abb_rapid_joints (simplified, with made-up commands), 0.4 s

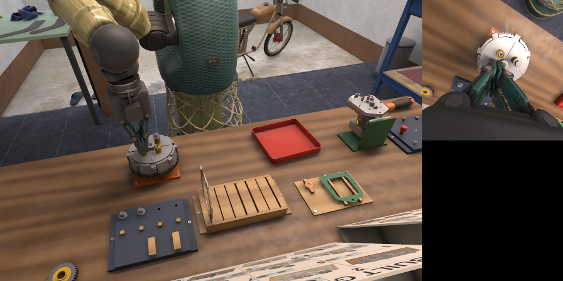R joints 148 37 25 98 -47 -69 21, 743 -345 112, 0 0 -100, -10 100 0, 0. Torso joints 455. Base. Camera 1266 -307 529, -73 20 -65, 29 96 -4
MoveAbsJ [148.0,37.1,24.7,98.2,-47.4,-69.0,20.9], v10, fine, tool0;
g_MoveTo 0.4;
Set_torso [455.5];
Set_base [0.0,0.0,0.0];

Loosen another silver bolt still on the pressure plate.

MoveAbsJ [143.4,43.4,34.3,98.2,-54.9,-74.9,-26.2], v100, fine, tool0;
g_MoveTo 0.0;
Set_base [0.1,0.0,0.0];
